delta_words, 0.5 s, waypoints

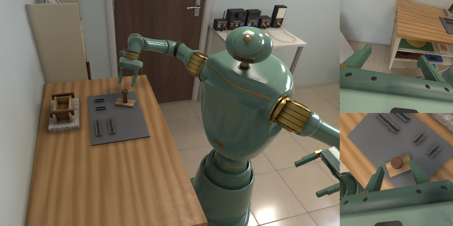R -175 742 1175, -19 81 -56, -95 -1 31, 61. L 481 666 550, -86 48 -17, -18 2 98, 110. Base. Camera 1728, 4 62 79, 100 -6 0

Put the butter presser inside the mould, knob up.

R left 8 down 45 near 22 tipnear 1 ccw 1 tipright 1 L right 0 B500500500
